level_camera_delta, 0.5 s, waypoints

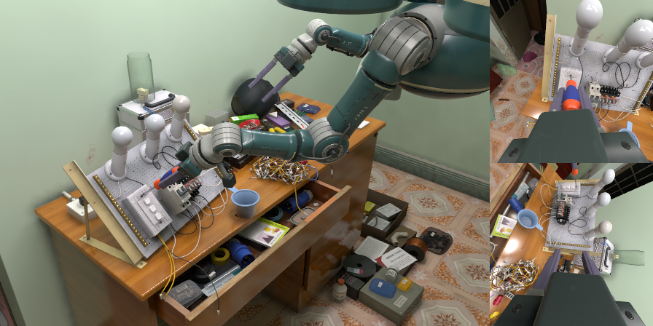R 41 477 1197, -71 69 -15, -69 -63 35, 42. L -182 579 899, -64 67 39, 34 -21 92, 25. Camera 909, 0 51 86, 100 0 0

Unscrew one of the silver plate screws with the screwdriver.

R500500500 L501498499419581546475
